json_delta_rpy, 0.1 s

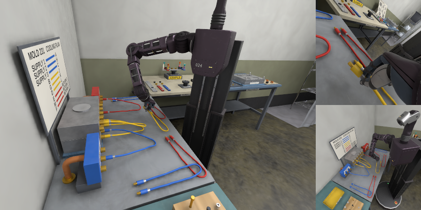R 160 -327 74, -4 -11 -99, -98 19 1, 5, tips 13 26 105, 20 45 106, 7 42 106, -8 33 49, -18 33 44. Base. Camera 909 234 572, -76 -49 -44, -57 82 7

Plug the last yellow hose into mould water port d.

{"arm": {"position": {"x": 15.1, "y": -7.0, "z": 12.0}, "rotation": {"roll": 0.8, "pitch": -1.5, "yaw": 4.6}, "grip": 0.00, "thumb": {"thumb_x": -0.2, "thumb_y": 2.2, "thumb_z": -2.0}}}
